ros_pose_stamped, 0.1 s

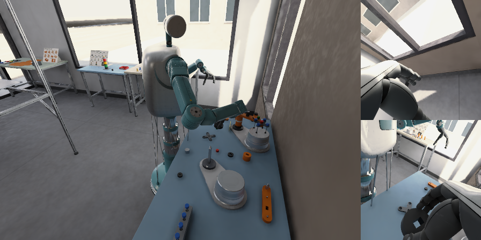R 272 -303 241, -35 13 -93, 34 94 1, 51, tips 15 12 124, 21 77 125, 4 79 125. L 447 386 253, 0 0 -100, -98 -20 0, 96, tips 15 12 123, 21 -106 124, 4 -106 125. Base. Camera -130 -1173 852, 15 84 -53, 98 -19 -3
right_pose: {position: {x: 0.2724, y: -0.3033, z: 0.2407}, orientation: {x: -0.167, y: -0.967, z: -0.037, w: 0.188}}
right_gripper: {position: 0.0511}
right_thumb: {thumb_x: 0.0152, thumb_y: 0.0118, thumb_z: 0.1244}
right_index: {index_x: 0.0208, index_y: 0.0772, index_z: 0.1250}
right_middle: {middle_x: 0.0040, middle_y: 0.0786, middle_z: 0.1253}
left_pose: {position: {x: 0.4473, y: 0.3863, z: 0.2534}, orientation: {x: -0.774, y: 0.633, z: 0.001, w: 0.001}}
left_gripper: {position: 0.0960}
left_thumb: {thumb_x: 0.0152, thumb_y: 0.0120, thumb_z: 0.1231}
left_index: {index_x: 0.0212, index_y: -0.1057, index_z: 0.1242}
left_middle: {middle_x: 0.0041, middle_y: -0.1062, middle_z: 0.1253}
base: {forward: 0.0000, left: 0.0000, turn_left: 0.000}

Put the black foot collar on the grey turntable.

right_pose: {position: {x: 0.2433, y: -0.3487, z: 0.2307}, orientation: {x: -0.134, y: -0.972, z: -0.030, w: 0.189}}
right_gripper: {position: 0.0362}
right_thumb: {thumb_x: 0.0161, thumb_y: 0.0274, thumb_z: 0.1226}
right_index: {index_x: 0.0203, index_y: 0.0666, index_z: 0.1234}
right_middle: {middle_x: 0.0044, middle_y: 0.0726, middle_z: 0.1242}
left_pose: {position: {x: 0.4472, y: 0.3863, z: 0.2535}, orientation: {x: -0.774, y: 0.633, z: 0.001, w: 0.001}}
